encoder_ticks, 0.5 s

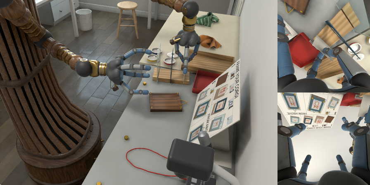R joints 73 -44 -48 131 51 -46 -125, 645 -154 225, 99 13 -2, -8 70 71, 160, tips 0 -90 179, 89 0 179, 0 89 179, -89 0 179. L joints 28 73 -85 74 70 -88 46, 819 145 135, 6 0 -100, -100 -2 -6, 0, tips 0 9 179, 144 0 159, 0 -8 179, -142 0 161. Torso joints 360. Base. Camera 772 -1023 822, -14 76 -63, 98 20 2
2878,1543,1499,3538,2627,1521,628,160,0,-90,179,89,0,179,0,89,179,-89,0,179,2369,2881,1082,2891,2841,1051,2574,0,0,9,179,144,0,159,0,-8,179,-142,0,161,360,0,0,2048

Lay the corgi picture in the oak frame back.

2878,1544,1499,3538,2626,1521,628,160,0,-90,179,89,0,179,0,89,179,-89,0,179,2346,2894,1081,2841,2875,1043,2548,0,0,-5,170,128,0,170,0,12,165,-130,0,170,359,0,0,2048
